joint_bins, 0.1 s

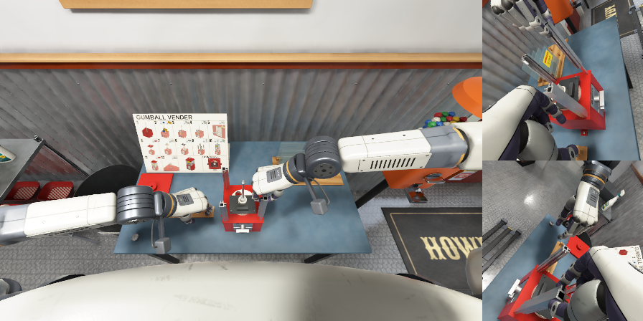R joints 84 49 -113 128 76 -33 -11, 347 -67 330, 1 2 -100, 0 100 2, 8, tips 16 30 124, 16 60 126, 7 45 62, -10 43 56, -22 41 51. L joints 40 64 -84 136 34 -44 21, 314 128 270, -1 0 -100, -50 87 0, 20, tips 15 -23 124, 15 -71 125, 6 -44 74, -10 -40 66, -21 -39 59. Torso joints 945. Base. Head 0 56. Camera 121 0 865, 56 0 -83, 0 -100 0

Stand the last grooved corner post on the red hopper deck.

127 128 128 127 128 129 127 0 128 128 128 128 128 128 128 128 128 128 128 128 128 128 128 128 128 128 128 128 128 128 53 128 128 128 128 128 128 128 128 128 128 128 128 128 128 128 128 128 128 128 128 128
